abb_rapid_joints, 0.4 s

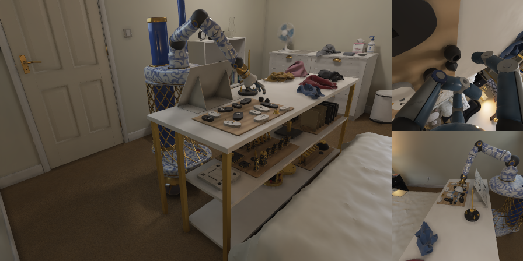R joints 16 62 37 104 -17 0 -44, 574 234 825, 30 52 -80, 41 68 60, 48, tips 0 28 102, 30 17 147, -30 17 147. Torso joints 583. Base. Camera 1458 -1053 1249, -70 59 -40, 66 75 -5
MoveAbsJ [15.6,62.4,37.0,103.7,-17.0,0.0,-44.2], vmax, fine, tool0;
g_MoveTo 48.4;
Set_thumb [0.0,27.8,102.3];
Set_index [29.7,17.3,146.5];
Set_middle [-29.7,17.4,146.8];
Set_torso [582.6];
Set_base [0.0,0.0,0.0];

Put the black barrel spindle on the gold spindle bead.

MoveAbsJ [15.1,63.0,36.4,103.5,-17.2,-0.6,-44.4], vmax, fine, tool0;
g_MoveTo 48.5;
Set_thumb [0.0,28.2,102.8];
Set_index [29.7,17.4,146.5];
Set_middle [-29.8,17.3,146.9];
Set_base [0.0,0.1,0.0];
